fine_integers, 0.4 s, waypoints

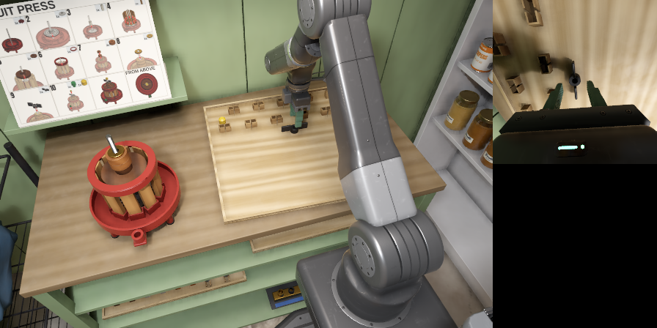R 637 -52 66, 0 0 -100, -100 8 0, 46. Base. Camera -163 300 833, 64 -14 -75, -27 -96 -5
63746,-5164,6624,-21314,23049,63,4645,0,0,0

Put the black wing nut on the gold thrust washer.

63772,-4946,2627,-21319,23052,61,4645,5,-1,3
